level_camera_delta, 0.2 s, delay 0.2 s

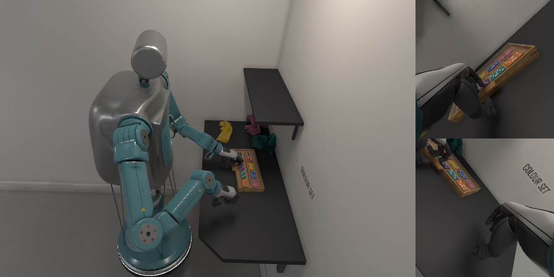R 96 888 684, 0 100 0, 97 0 23, 23, tips 16 21 106, 16 73 108, 6 44 74. L 158 939 964, 25 97 0, -97 25 -3, 19, tips 17 -24 106, 17 -71 107, 6 -44 74. Base. Camera 961, 2 61 79, 100 -3 0

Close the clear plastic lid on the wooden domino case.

R500500500500500500501t500500500i500500500m500500500 L500509500500500501501t500501501i499499502m499501501 B500500500
